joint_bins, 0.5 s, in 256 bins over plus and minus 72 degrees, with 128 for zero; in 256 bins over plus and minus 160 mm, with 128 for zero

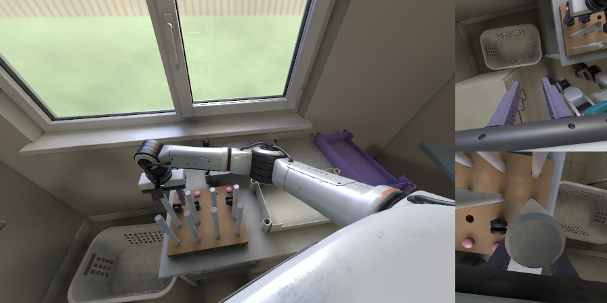R joints 63 2 -74 69 -121 93 79, 481 28 837, 0 0 -100, 29 96 0, 54. L joints 115 64 -87 117 109 -104 35, 381 279 1134, 8 -3 -100, -34 -94 0, 44. Torso joints 402. Base. Head -25 44. Camera 144 -35 1375, 65 -31 -69, -42 -91 0

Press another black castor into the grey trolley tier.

124 127 125 122 126 122 125 107 128 128 128 128 128 128 128 87 128 128 128 128 128 128
